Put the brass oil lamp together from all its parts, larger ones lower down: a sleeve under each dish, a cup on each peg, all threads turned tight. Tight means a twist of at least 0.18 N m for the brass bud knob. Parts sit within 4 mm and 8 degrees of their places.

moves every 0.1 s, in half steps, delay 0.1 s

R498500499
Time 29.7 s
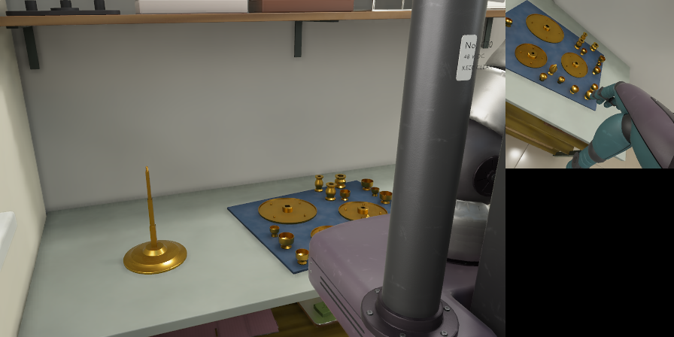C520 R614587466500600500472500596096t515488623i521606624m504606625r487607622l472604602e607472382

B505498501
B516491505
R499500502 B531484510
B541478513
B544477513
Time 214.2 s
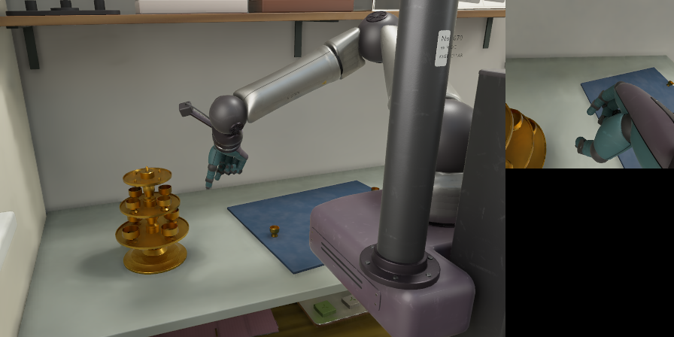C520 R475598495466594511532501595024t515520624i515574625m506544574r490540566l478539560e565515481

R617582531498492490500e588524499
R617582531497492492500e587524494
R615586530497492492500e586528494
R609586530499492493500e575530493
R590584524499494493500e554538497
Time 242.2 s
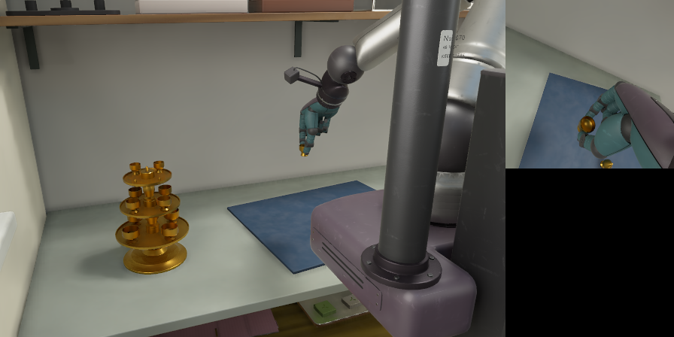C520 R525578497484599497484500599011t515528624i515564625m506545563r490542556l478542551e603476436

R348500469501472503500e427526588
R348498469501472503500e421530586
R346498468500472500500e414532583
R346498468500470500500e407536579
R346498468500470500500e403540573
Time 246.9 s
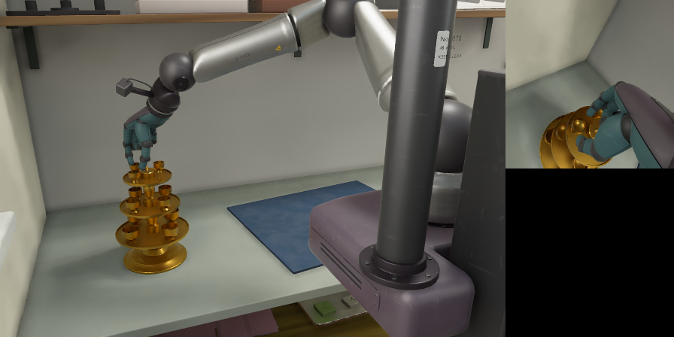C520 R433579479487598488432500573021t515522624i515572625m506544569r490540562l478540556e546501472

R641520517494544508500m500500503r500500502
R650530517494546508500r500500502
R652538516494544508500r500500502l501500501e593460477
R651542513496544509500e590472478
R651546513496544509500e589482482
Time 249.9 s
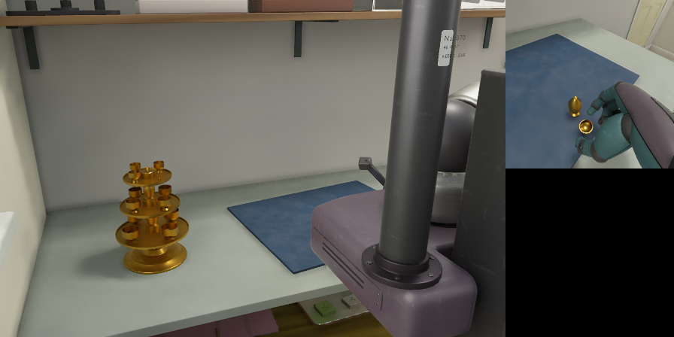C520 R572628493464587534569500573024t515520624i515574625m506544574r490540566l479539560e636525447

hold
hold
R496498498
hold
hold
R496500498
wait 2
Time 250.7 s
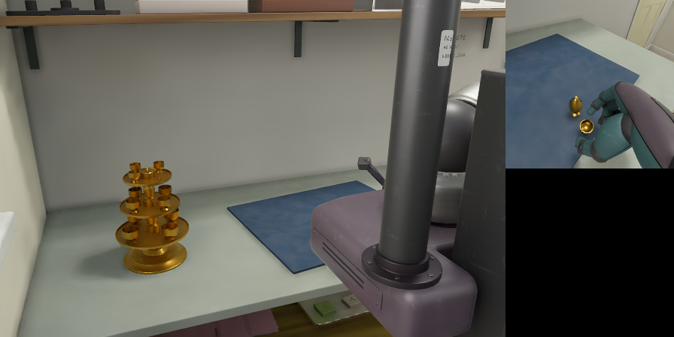C520 R571628493464587534569500573024t515520624i515574625m506544574r490540566l479539560e636525447

hold
R505514504
R511526509
R513536510
R511538509t500504500i500496500
R507536505
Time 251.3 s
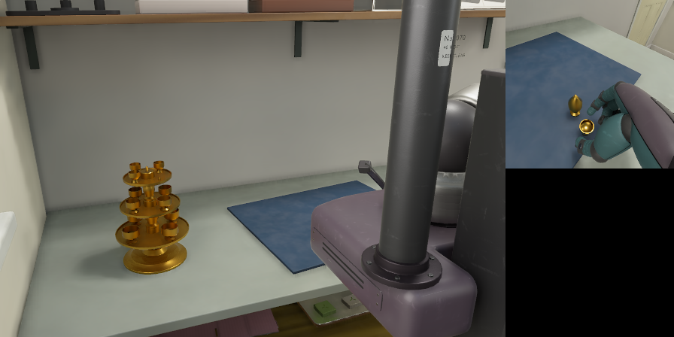C520 R572632495464587534569500573024t515520624i515574625m506544574r490540566l479539560e636528448

R504532502i500496500
R502522501t500503500i500496500
Rt500503500i500496500
Ri500496500
Rt500503500i500495500
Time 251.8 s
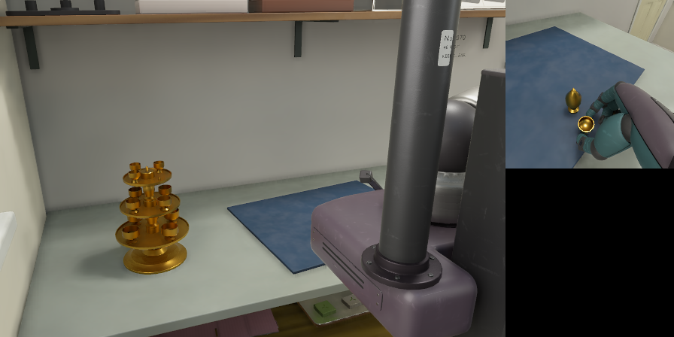C520 R573637496464587534569500573016t515525624i515568625m507544574r490540566l479539560e637533449

R499500497t500503500
Rt500503500i500495500
Rt500501500i500498499
Rt500505499i501494498m500500499r500500498l500500499
Rt501510498i502490497m500500497r500500497l501500497
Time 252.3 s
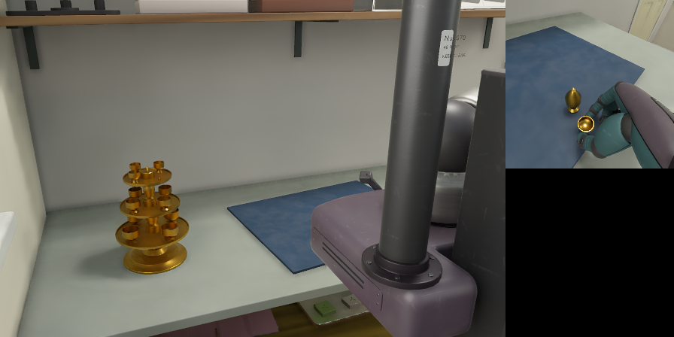C520 R573638496464587534569500573012t515527624i515564626m507544574r490540566l479539560e637533449

Rt501511497
Rt501512497i501490497m500500497r500500497l501501497
Rm500500497r500500497l501501497
R498494499i501489497m500500497
R496468498m500500497r500500497l500500498e502474490
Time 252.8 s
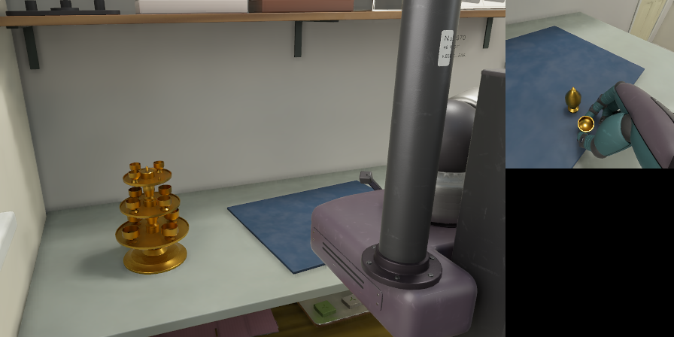C520 R573638495464587534569500573010t515528624i515563625m507544570r490540562l479540556e637533449

R490440498
R467414495502498501500m500500497r500501497l500500498
R438406493502494501500
R404414489500490500500e452448540
R382428486500488500500m500501497r500501498l500501499
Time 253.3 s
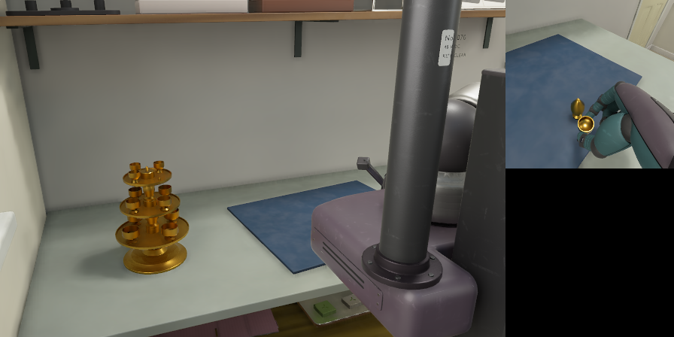C520 R571629495464587534569500573011t515528624i515563625m507544566r490540559l479540553e635524448

R367440484500488500500
R364446482500486500500
R361448483500486500500r499501499l500501499e406502586
R361448483500486500500e402504580
R359448483500486500500e399504576
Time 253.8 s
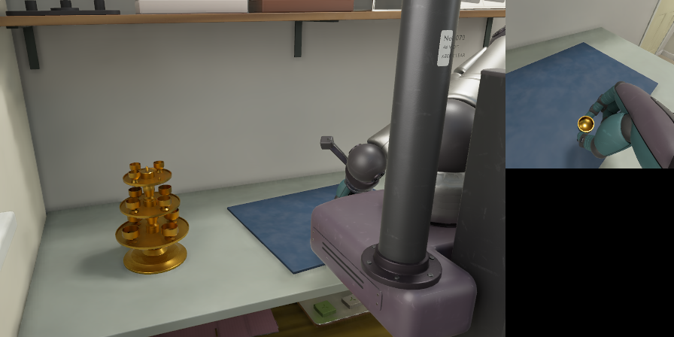C520 R546615493461587531562500578011t515528624i515563625m507545563r490542556l478541552e620520462

R360450481500486500500
R360448481500486500500
R360448481500486500500e385496555
R361448483499486502500e385496544
R361448483499486502500e386494536
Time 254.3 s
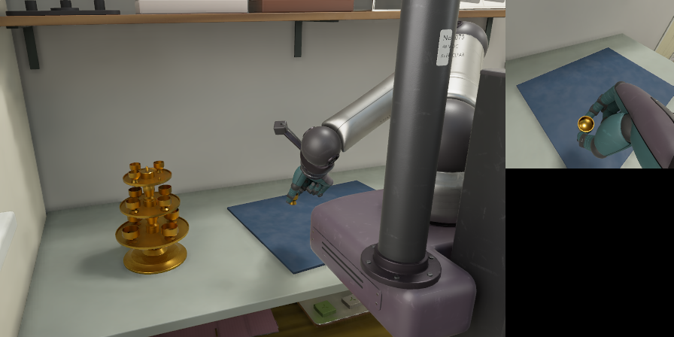C520 R519605490459587527555500584011t515528624i515563625m507545563r490542556l478542551e600520476

R361448483501486503500e387492529
R362448482502486501500e385494524
R362446482502486501500e388494517
R362446482500486500500e389494511
R361446483499486502500e392492503
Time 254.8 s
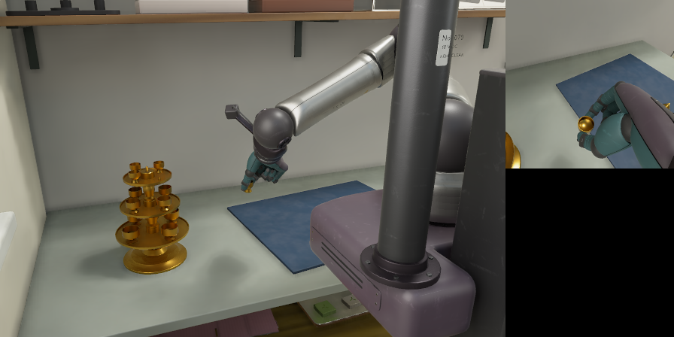C520 R492596487456587524547500588011t515528624i515563625m507545563r490542556l478542551e578519482

R363446484499486502500e394492498
R364448482499486502500e394494493
R364448482500486500500e396496490
R366450483500486500500e395500485
R372458484500488500500e401504483
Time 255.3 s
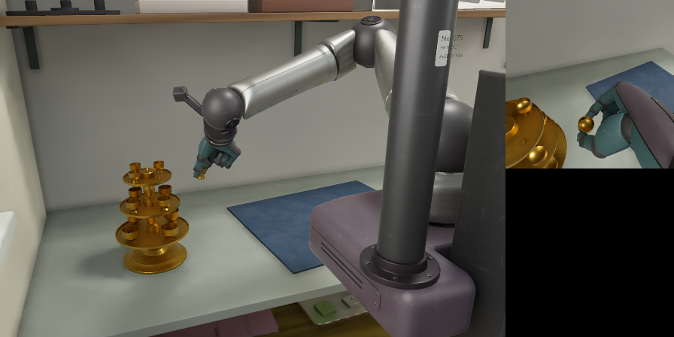C520 R465586484454587519539500592011t515528624i515563625m507545563r490542556l478542551e557517482

R394478487501490503500
R422502488501492503500
R455512493
hold
hold
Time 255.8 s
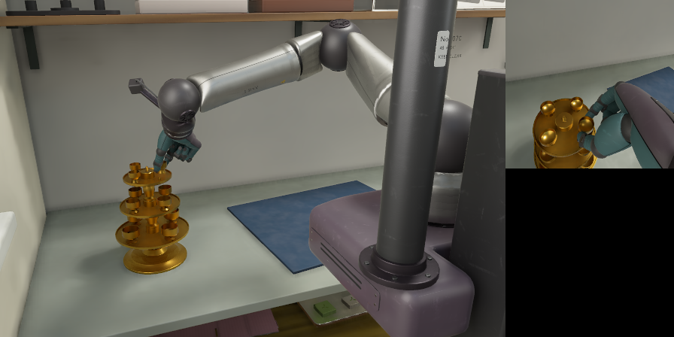C520 R446582482453587517533500594011t515528624i515563625m507545563r490542556l478542551e542519479

hold
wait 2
R503498499500500500500
R503502499
R502510496
R502518496t500511497r500501500
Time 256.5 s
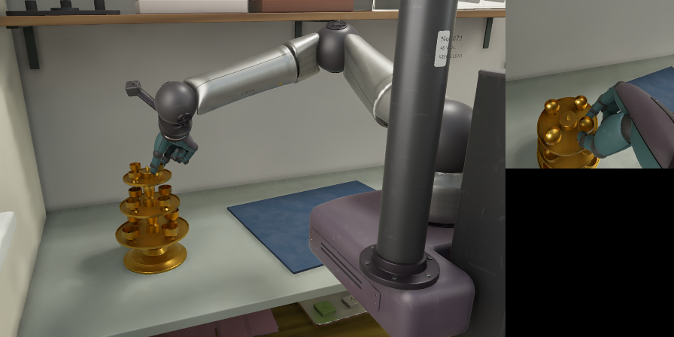C520 R444583481453586516532500595011t515528624i515563625m507545563r490542556l478542551e541519479

R502520496
R503516499
hold
hold
hold
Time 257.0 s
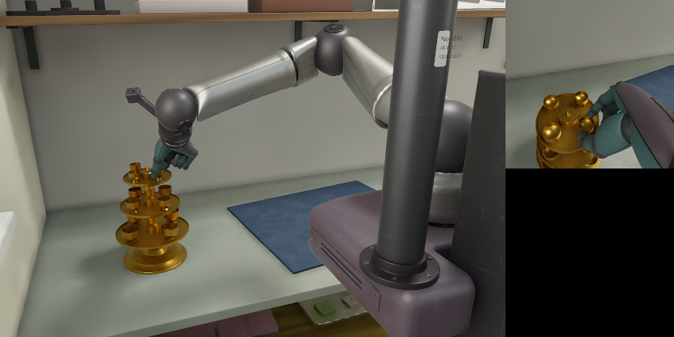C520 R444586481452586516532500595011t515528624i515563625m507545563r490543556l478542551e540521479

R503500499t500508498i501492498
R503498499t500503499i500497499
Rt500499500i500501500
Rt500497500i500503500
R503496499t500495500i500505500
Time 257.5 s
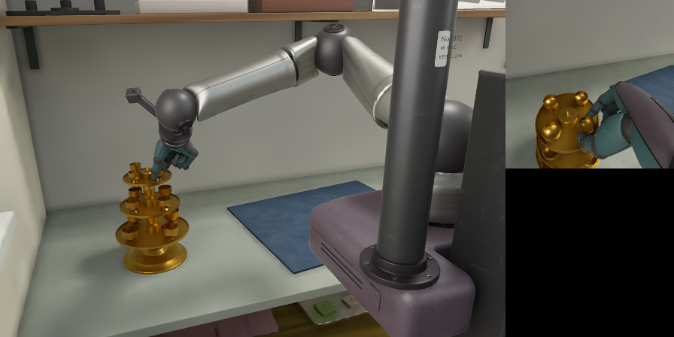C520 R444586481453586516532500595012t514527624i515564625m507545563r490543556l478542551e540521479

R503490499t500493500i500508500m500499505r500498503l500498504
R503470499t501496500i500506500m500499506r500498506l500499503
R507452499m499500507r500499504l501498506
R524450504499500497500m499500506r500500502l501499504e524478500
R547462507498502495500t500498500i500502500m500500505r500500502l500500503
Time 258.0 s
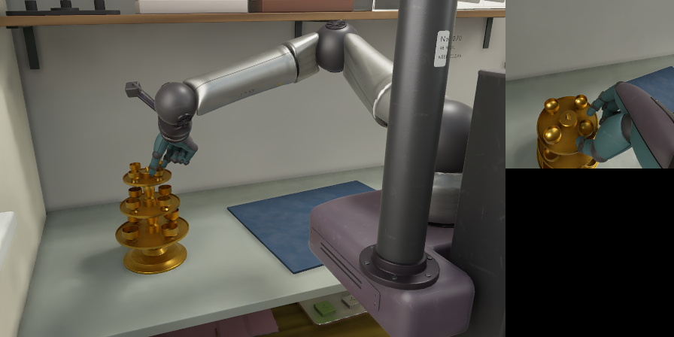C520 R444583481453587516532500595022t515521624i515572625m507544568r490541561l478540555e541519479

R581490514496502489500i500502500l500500502
R609512519497502488500m500500502r500500502
R628528523496502485500r500500502e600494515
R636534524496502485500r500500502l501500501
R638536523494502484500r500500502
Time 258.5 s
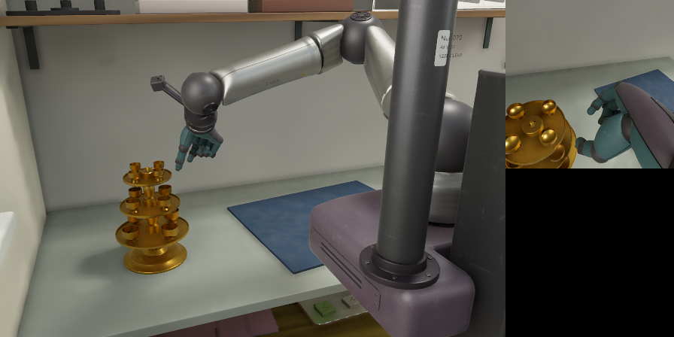C520 R461582485459590515533500594025t515519624i515575625m506544574r490541564l478539558e553515480

R640538524494502484500
R640538524494504484500r500499501e613496495
R642540525494504484500r500499501e616498489
R639538526494504484500e614502484
R639538526494502484500
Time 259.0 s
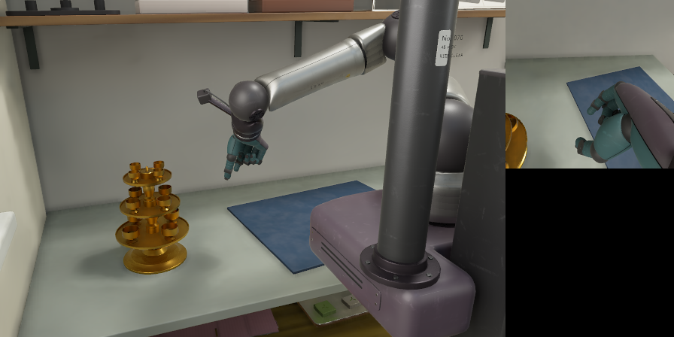C520 R485589489467594512535500594025t515519624i515575625m506544574r490540566l479539559e574514481

R639538526494502484500
R640538524494502484500e611492461
R640538524494504484500e609492456
R638538523494504484500e604496451
R640540524494504484500e599496447
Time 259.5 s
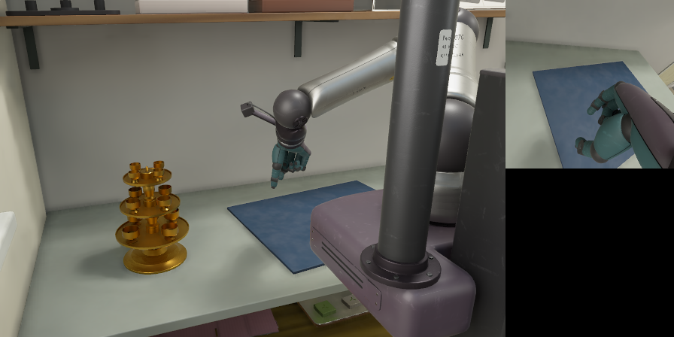C520 R515597495478597508537500593025t515519624i515575625m506544574r490540566l479539559e596513474

R637540525494502484500e595494443
R638540523494502484500e588492438
R637538525494502484500e583492436
R638538523494502484500e574494434
R637538525494504484500e566494437
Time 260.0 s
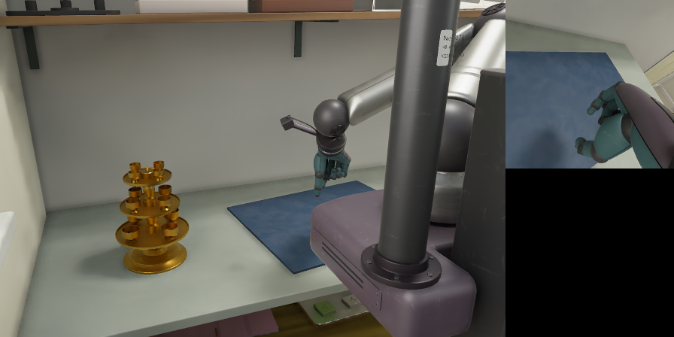C520 R539605499488599505538500592025t515519624i515575625m506544574r490540566l479539559e615512463

R637542525494504484500e561496439
R631546524496502485500e552502446
R610552517497502488500e542514464
R582556512498502490500e529524482
R548544505e517524496
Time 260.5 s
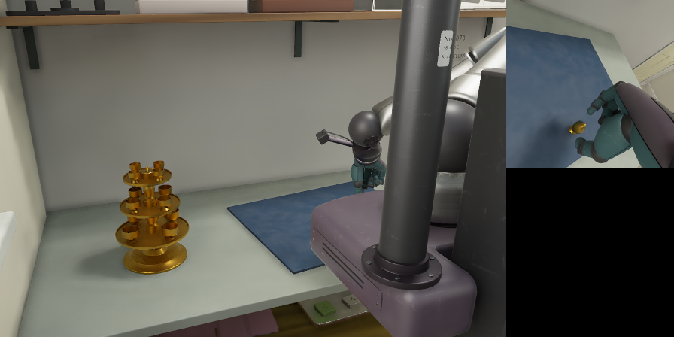C520 R566614504498600501540500592025t515519624i515575625m506544574r490540566l479539559e626512452

Re508516501
hold
hold
R501500498
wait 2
Rt500496501i500505501m500500505
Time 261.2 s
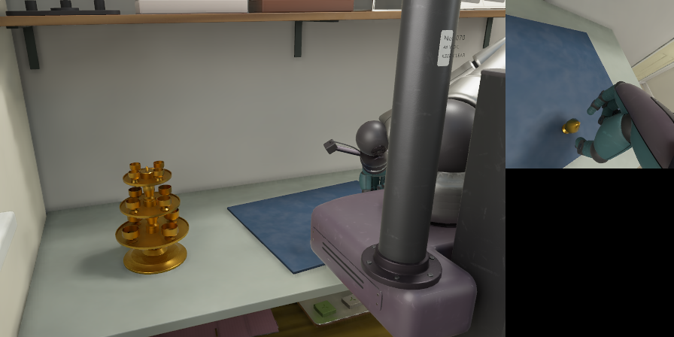C520 R571619505500600500540500592025t515519624i515575625m506544574r490540566l479539559e628515452

Rt500487502i501512502m499504522
Rt500477501i504521501m498525543
Rt500474498i506523498m499549545
Rt500481497i506518497m501557528
Ri505511498m502536509
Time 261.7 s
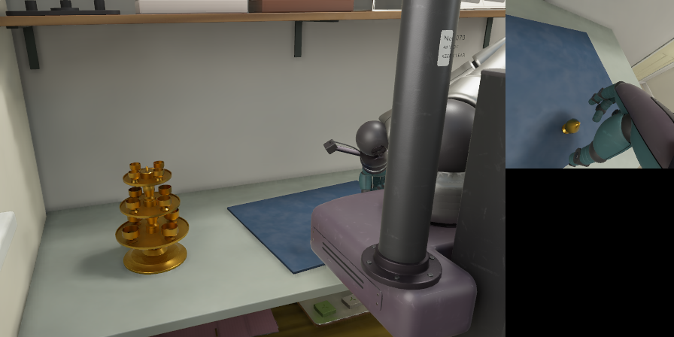C520 R571619505500600500540500591077t515495625i520598626m504576622r490540566l479539559e628515452

Rm502520500
hold
Rm500505500
R500500500t500513501i500488501m500490500
R501506503t500517501i500485501m500488500
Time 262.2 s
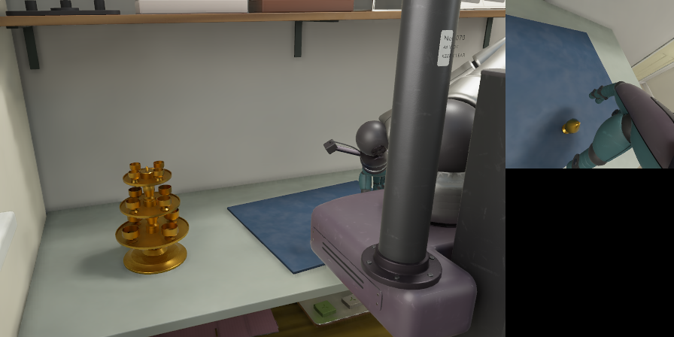C520 R571619505500600500540500591096t515488623i523606624m507606625r490540566l479539559e628515452

R502512505t500515501i500486501m500488500
R504516506t500513500i500489500m500488500
R503518508t500514500i500488500m500488500
R503520508t500514500i500490500m500488500
R502520505t500511500i500489500m500488500
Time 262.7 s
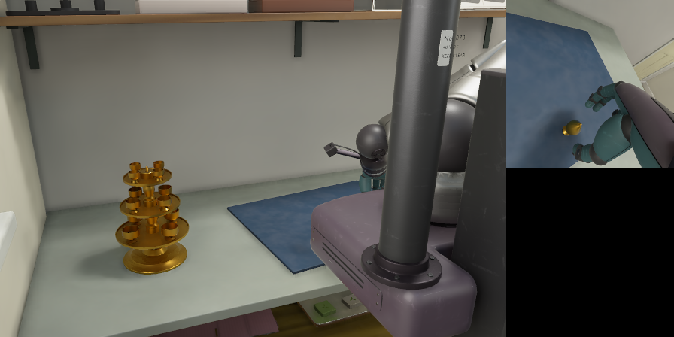C520 R571621506500600500540500591061t515510624i523585626m506587625r490540566l479539559e628517453

R503522503t500502500i500495500m500490500
R501522503t500502500i500495500m500495500e503524508
R502522501t500499500i500498500m500499500
R500522500t501505499i500496499m500499499r500500499l500500499
R501522498t501500500i500499500m500499500r500501500l500500501
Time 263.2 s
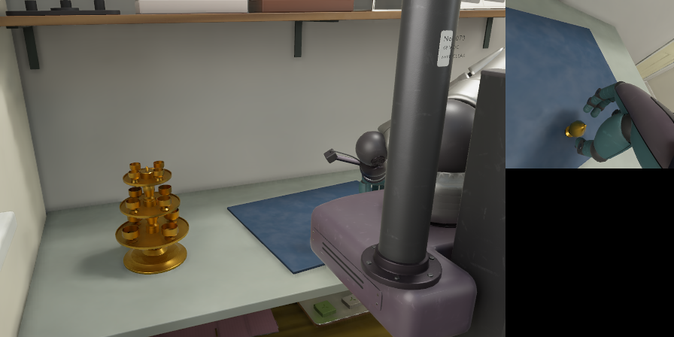C520 R572626508500600500540500592040t515519624i523574626m506575625r490540566l479539559e628520455

R501522498t500504500i500497500m500497500l500499500
R501522498t500499500i500501500m500500501r500500501l500500501
R499522497i501500500m500499500
R499522497t500499500i500501500
R499522497
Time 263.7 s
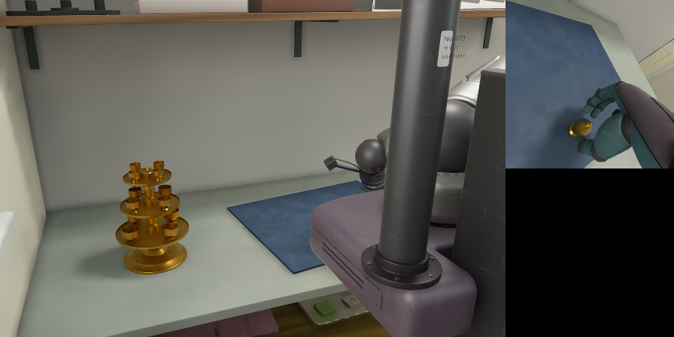C520 R572630508500600500540500591037t515521624i524573625m506573626r490540566l479539560e628524456

hold
hold
hold
hold
Rt500504500i500495500m500495500
hold
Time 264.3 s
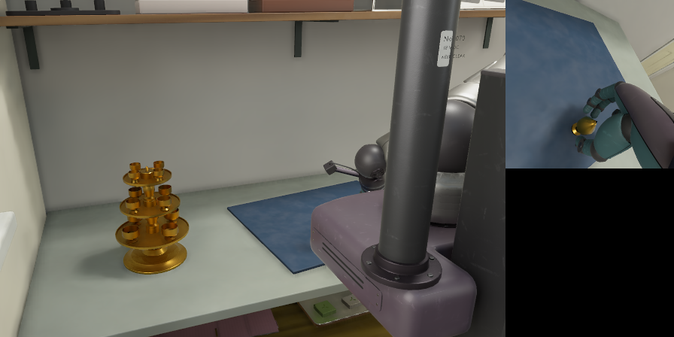C520 R572633508500600500540500592037t515521624i523573625m506573625r490540566l478539560e628526457

Rt500504500i500495500m500495500
Rt500504500i500495500m500495500
Ri500495500m500495500
Rt500503500i500495500m500495500
Rt500499500i500495500m500500499
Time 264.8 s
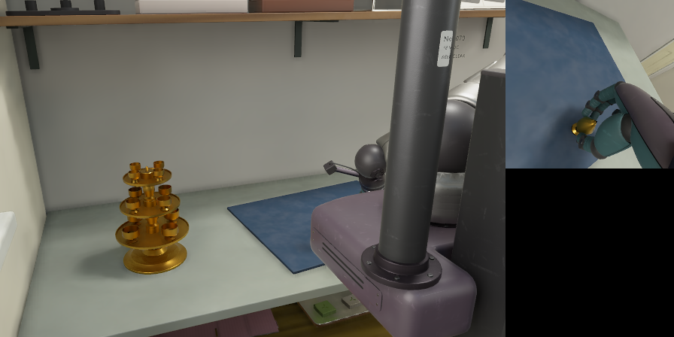C520 R572633508500600500540500591024t515526624i523565625m506565625r490540566l478539560e628526457

Ri500497500m500501500
Rt500505499m500498499r500500499l500500499
Rt501511498i500498499m500495499r500500497l501500497
Rt501508499i500499499m500496499
Ri500498499r500500497
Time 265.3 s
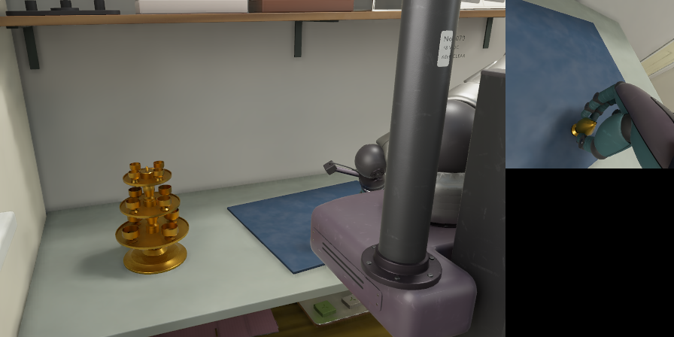C520 R572633508500600500540500591022t515526624i524563626m506564625r490540565l479539559e628526457

Rt500507499i499497499m500496499r500500497l500500498
Rt500508498i499496499l500500498
Rr500500497l500500498
Rt500509498i499495499m499494499r500500497l501501498
Rm499494498l501501498
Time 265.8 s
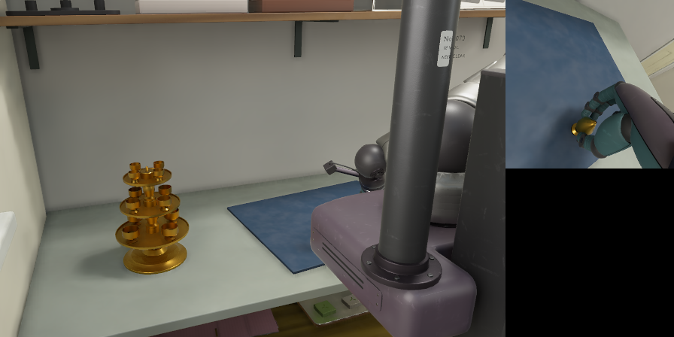C520 R572633508500600500540500591021t515527624i524563625m507564625r490540561l479539555e628526457

Rr500501497l500501498
Rt501510498m500495498l500500498
Rl500501498
Rt501511497i500495498r500501499
Rl500501499
Rt500511497r499501499
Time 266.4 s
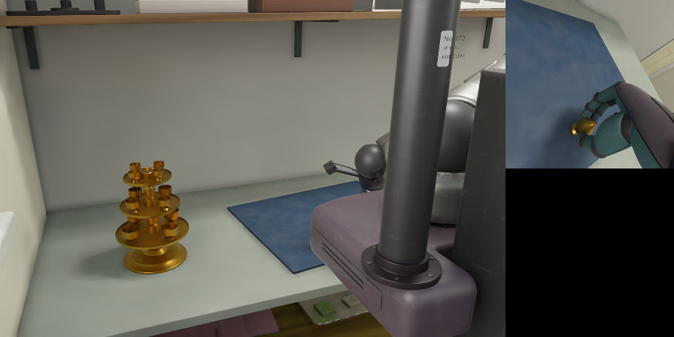C520 R572633508500600500540500591021t516527624i524562626m506563625r490541557l479541552e628526457

Rm500495498r499501499
Rt500511497i499495499
R499490497t500512497m500494498r500501499e504496495
R496462498e503474488
R490434498500498500500t501512497i499494498e499450482
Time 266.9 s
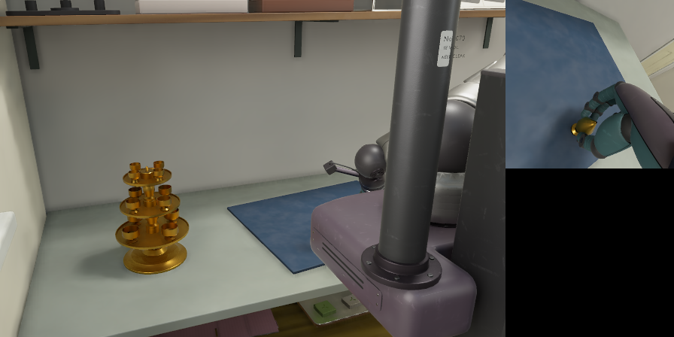C520 R572633508500600500540500591020t515527624i524562625m506563625r490542556l478541551e628526457

R474416495500490500500r500501500e491434481
R450414489500482500500e481432489
R418422484500470500500e468442504
R389430480500460500500e457452518
R368436478500454500500e448460530
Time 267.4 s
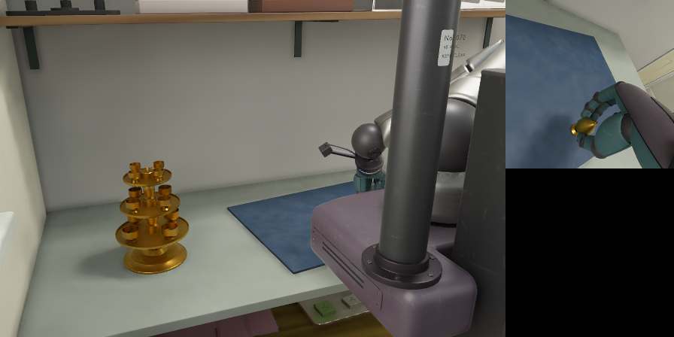C520 R566619507500600500534500594020t515527624i524562625m506563626r490543556l478541551e626516455

R360440476500452500500e441466535
R358442475500450500500e438468536
R359444474500450500500e437472536
R359444474500450500500e435474535
R359444474500450500500e431476533
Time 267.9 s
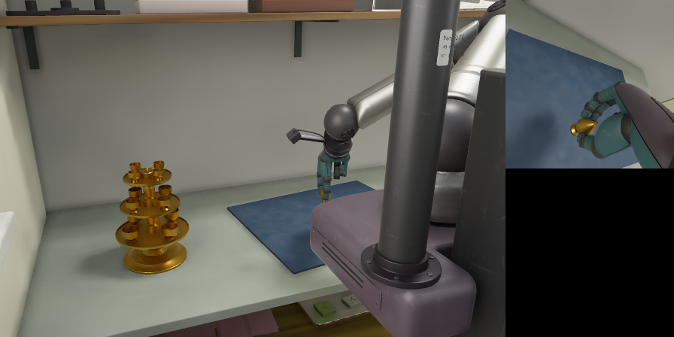C520 R540608503500600500503500600020t515527624i524562625m506563626r490543556l478541551e615509461

R358444475499450502500e429478532
R358444475499450502500e428480530
R358442475499450502500e428484530
R361442474500450500500e426488529
R358442475500450500500e424492528
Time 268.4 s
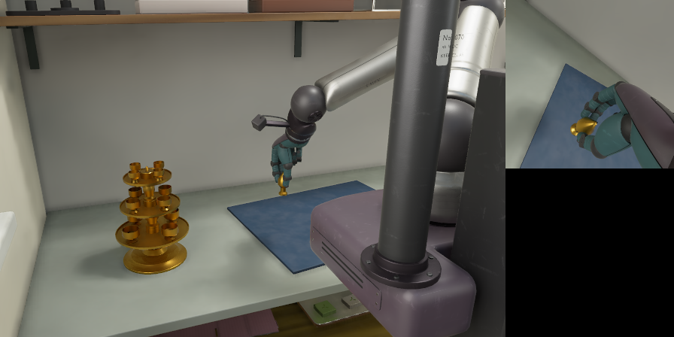C520 R515599499500600500473500596020t515527624i524562625m506563626r490543556l478541551e602505468

R360442476502452501500e423496527
R358444475499452502500e421500527
R360442476499452502500e418506528
R360442476499450502500e418510528
R361442474501450503500e416518529
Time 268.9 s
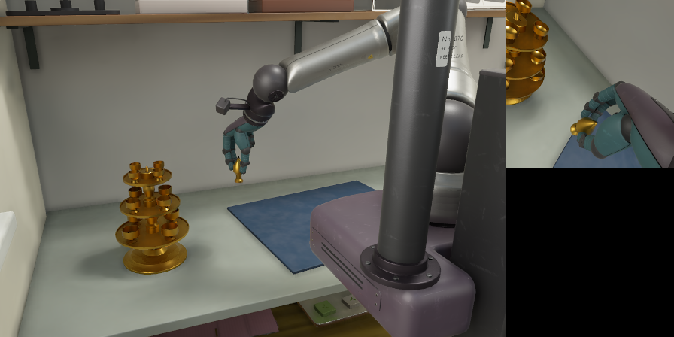C520 R485587494501600500441501581020t515527624i524562625m506563626r490543556l478541551e587504473

R361442474501450503500e412524527
R361444474501450503500e406530525
R360444476500450500500e401534522
R363446475500452500500m500493497e395540520
R366450477500452500500e394544517
